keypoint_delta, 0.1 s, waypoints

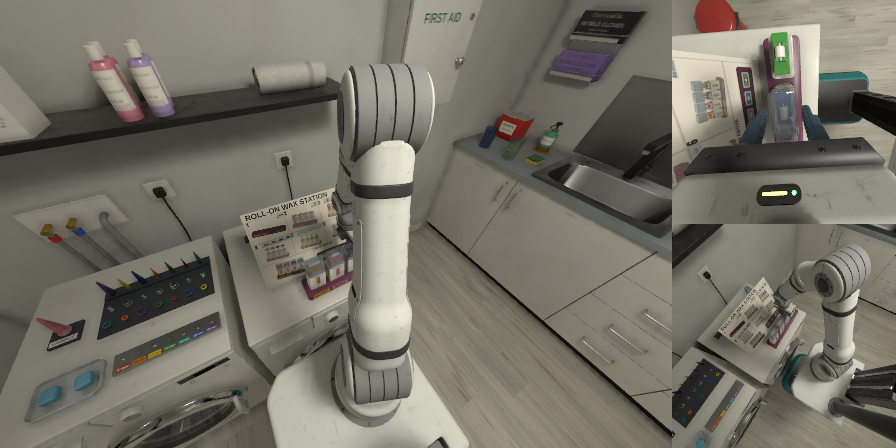R 62 619 509, 15 99 9, 48 1 -87, 50. Base. Camera 787, 0 71 70, 100 0 0

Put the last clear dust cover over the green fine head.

R501471503497500497498500498
